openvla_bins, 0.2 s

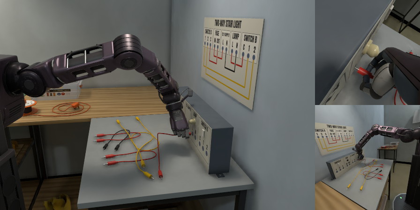R 111 122 1038, 21 75 62, 18 60 -78, 1, tips 14 29 90, 15 48 91, 6 38 52, -9 36 47, -18 35 43. Base. Camera 1309, 0 -95 -32

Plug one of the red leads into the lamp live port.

133 127 129 128 128 128 1 128 128 128 128 128 127 128 128 128 128 128 128 128 128 128 128 128 128
